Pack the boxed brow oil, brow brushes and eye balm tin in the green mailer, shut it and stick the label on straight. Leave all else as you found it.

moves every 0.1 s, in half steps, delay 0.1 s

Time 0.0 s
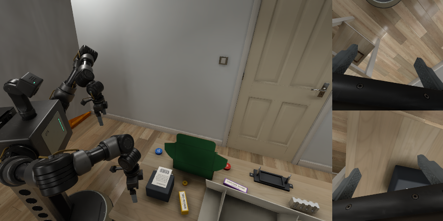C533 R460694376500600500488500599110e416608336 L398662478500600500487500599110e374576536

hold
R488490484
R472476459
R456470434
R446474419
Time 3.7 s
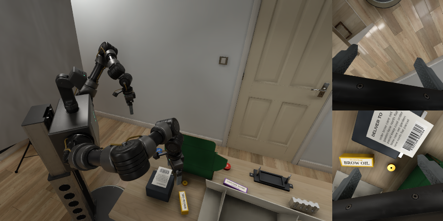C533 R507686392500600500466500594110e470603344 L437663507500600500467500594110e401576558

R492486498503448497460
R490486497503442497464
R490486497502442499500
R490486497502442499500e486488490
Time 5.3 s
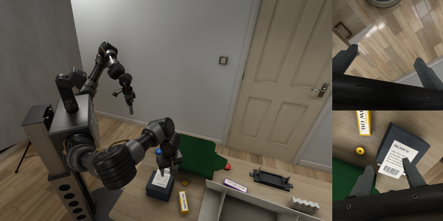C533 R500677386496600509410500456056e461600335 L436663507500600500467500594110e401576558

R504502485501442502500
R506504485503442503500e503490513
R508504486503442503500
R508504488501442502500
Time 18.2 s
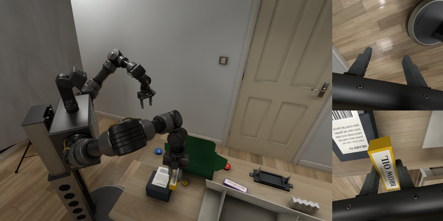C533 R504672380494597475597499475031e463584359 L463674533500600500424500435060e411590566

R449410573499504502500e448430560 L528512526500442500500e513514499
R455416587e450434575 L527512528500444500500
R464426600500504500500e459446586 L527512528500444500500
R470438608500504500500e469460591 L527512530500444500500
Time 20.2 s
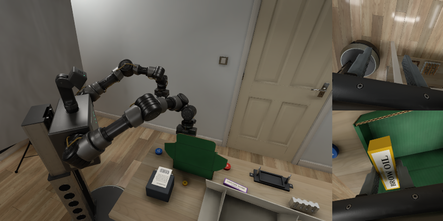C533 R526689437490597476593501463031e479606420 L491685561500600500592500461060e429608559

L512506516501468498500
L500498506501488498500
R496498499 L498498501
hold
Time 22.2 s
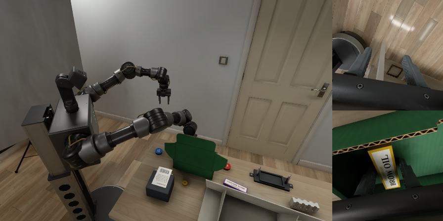C533 R528710434491597476593500463044e486619416 L495687565500600500599500485060e432610557

R498404501500498500500
R490408506502492501529
R475416514506474502500
R461428522507456504500
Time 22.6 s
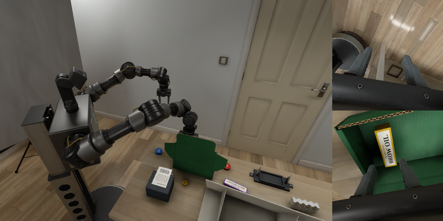C533 R527693435492597477595500468045e482610417 L495687565500600500599500485060e432610557

R449440525509446505500
R443454526511444505500
R437468524511444505500
R432480521511444505500
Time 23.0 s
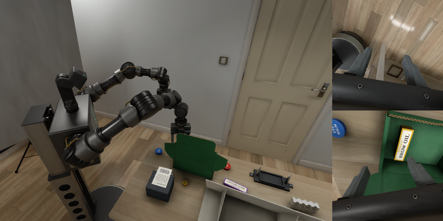C533 R514681441498598482599504511073e475593408 L495687565500600500599500485060e432610557

R427490517511442505500e496478447
R426498511511444505500e503492443
R427506503511444505500
R426510496511444505500
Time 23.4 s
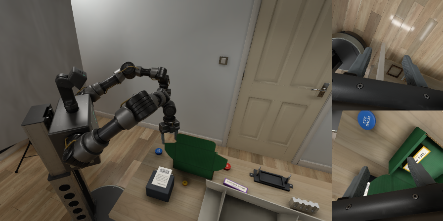C533 R501680444501599488589505546073e474590399 L495687565500600500599500485060e432610557

R425516492509444505500
R427520488509446505500
R427522486511444505500
R431520485511448505500
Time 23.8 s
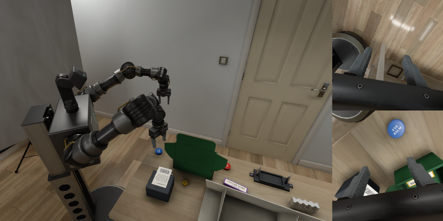C533 R484684442501600497559501580073e474589387 L495687565500600500599500485060e432610557

R457514490507466504500
R482506497
hold
hold
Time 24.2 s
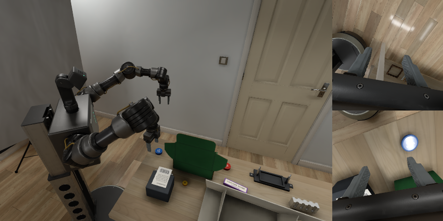C533 R478686440500600501546499589073e474589383 L495687565500600500599500485060e432610557

hold
B500500502
B500500507
B500500515
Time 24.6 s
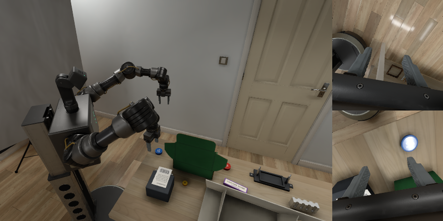C533 R478686441500600501546500589073e475589384 L495687565500600500599500486060e432610557

B500500524
B500500532
L497500503 B500500540
R499498502 B500500547
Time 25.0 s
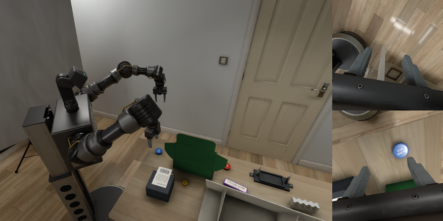C533 R478686452500600500538500593073e480589395 L482687578500600500600500495060e421610563

B500500552
L498500501 B500500558
R499500502 B500500564
B500500569
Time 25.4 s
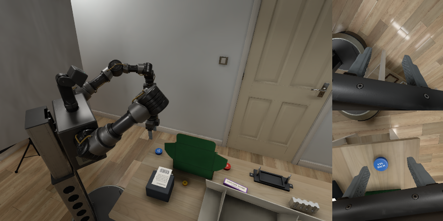C533 R475686473500600500521500598073e487589417 L457687597500600500599500513060e399610572

B500500573
B500500576
L498498499 B500500580
B500500581
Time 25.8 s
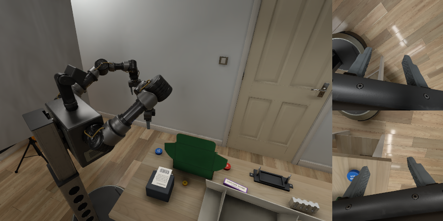C533 R466686498499600500498500600073e490589446 L420687615500600500594500535060e369610577

R498500499500498500500 B500500583
L498500499 B500500582
B500500582
B500500581
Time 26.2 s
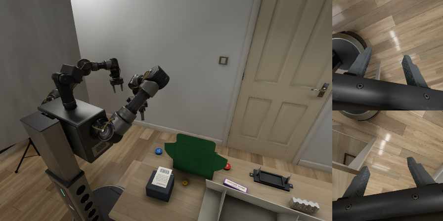C533 R449686523499600500472500596073e486589479 L376687624500600500582500557060e336610575

B500500578
B500500576
B500500572
B500500568
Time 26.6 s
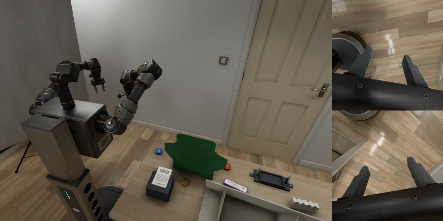C533 R432686539500600500453500588073e478589500 L339687623501600500569499573060e313610569

B501500563
B501500557
L502500501 B500500551
R502500499 B500500544
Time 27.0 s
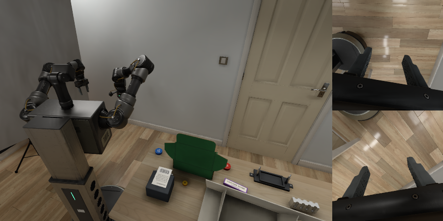C533 R411686552500600500436500577073e462589526 L303687615501600500552499585060e286610554

L502498499 B500500537
R502498499500502500500 B500500530
L504500501 B500500522
R502500501 B500500514
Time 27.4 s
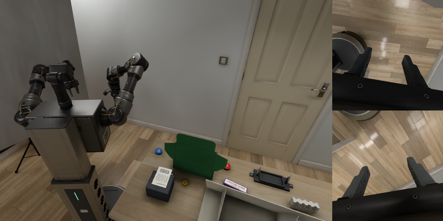C533 R402686556500600500430500572073e456589534 L289687609500600500545499590060e278610548

R504500499 L504500501
B502500499
B506500493
B510500487
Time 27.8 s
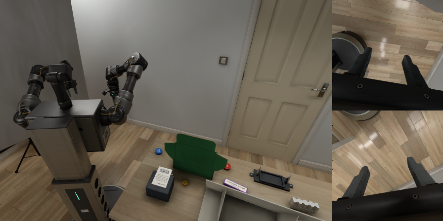C533 R401686557500600500430500571073e454589536 L287686610500600501544499590060e276611548

B515499481
B519499476
L503500503 B523499473
L504500501 B528499469
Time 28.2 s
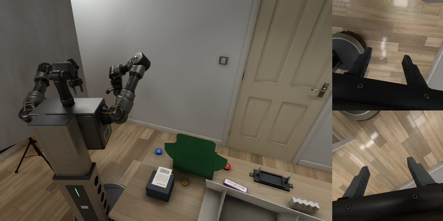C533 R407686561500600500434500575073e459589537 L297687621500600500549499587060e281611557

B532499463
R501502502 B536498458
B539498453
L504500501 B543498450
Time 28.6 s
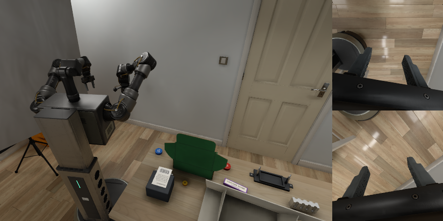C533 R421686569500600500444500583073e469589539 L319687642501600500559499581060e295611579

R502500499 B547498446
L502500501 B550497441
B552497437
L504498499 B556496433
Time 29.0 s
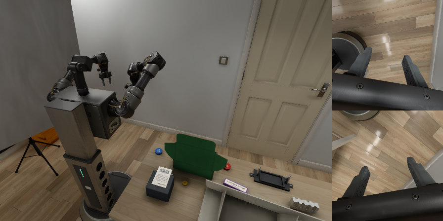C533 R446686579500600500461500592073e488589539 L360687670501600500574499567060e328611616

B559496431
R502500499 B562496427
B563495425
B564495423
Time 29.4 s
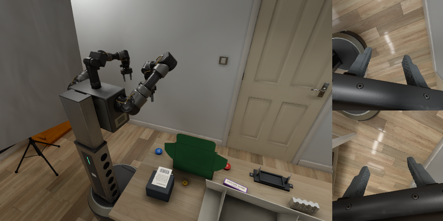C533 R475686583500600500482500598073e508589535 L412687691501600500587500549060e368611646

B567495421
R503500497 B568495421
B570494416
B571494416
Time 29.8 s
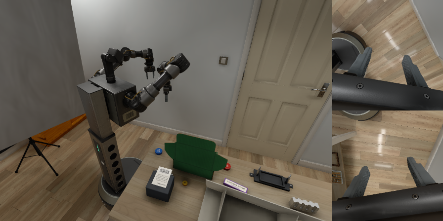C533 R508686580500600500507500600073e528589526 L474687701501600500597499526060e420611668

B571494417
L501498496 B572494416
B571494416
B570494417
